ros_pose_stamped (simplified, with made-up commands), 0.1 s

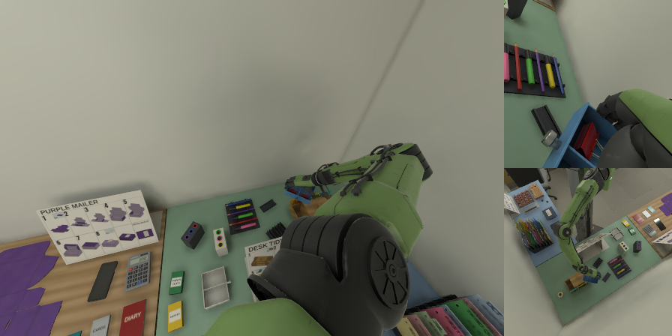R 258 -605 210, 1 -13 -99, 97 24 -2, 96, tips 17 -25 116, 22 117 117, 4 115 121, -12 114 118. Base. Head -49 46. Camera 103 -62 914, 46 -52 -72, -75 -66 0
pose: {position: {x: 0.2576, y: -0.6054, z: 0.2098}, orientation: {x: 0.616, y: 0.785, z: -0.049, w: 0.046}}
gripper: {position: 0.0960}
thumb: {thumb_x: 0.0174, thumb_y: -0.0253, thumb_z: 0.1163}
index: {index_x: 0.0215, index_y: 0.1167, index_z: 0.1175}
middle: {middle_x: 0.0043, middle_y: 0.1152, middle_z: 0.1206}
ring: {ring_x: -0.0117, ring_y: 0.1144, ring_z: 0.1178}
base: {forward: 0.0000, left: 0.0000, turn_left: 0.000}
head: {pan: -0.851, tilt: 0.800}

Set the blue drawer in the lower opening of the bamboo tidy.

pose: {position: {x: 0.2578, y: -0.6049, z: 0.2105}, orientation: {x: 0.616, y: 0.784, z: -0.050, w: 0.047}}
thumb: {thumb_x: 0.0104, thumb_y: -0.0193, thumb_z: 0.1173}
index: {index_x: 0.0215, index_y: 0.1007, index_z: 0.1225}
middle: {middle_x: 0.0053, middle_y: 0.1042, middle_z: 0.1226}
ring: {ring_x: -0.0109, ring_y: 0.1017, ring_z: 0.1217}
base: {forward: 0.0000, left: 0.0000, turn_left: -0.114}
